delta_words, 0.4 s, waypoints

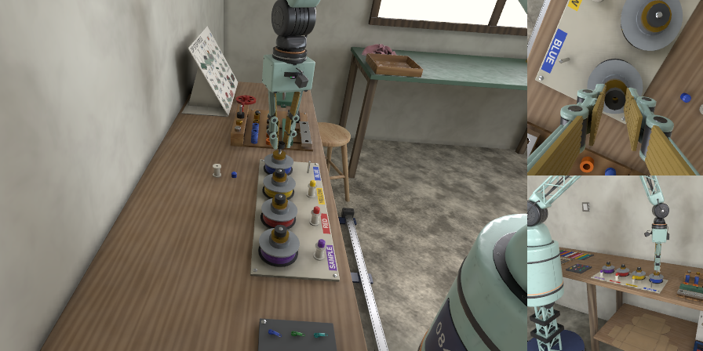R 82 490 953, 0 100 0, -95 0 -31, 27. Base. Camera 610, 3 55 84, 100 -6 0

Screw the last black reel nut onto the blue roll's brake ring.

R left 1 down 2 tipaway 0 close 8 B500500500
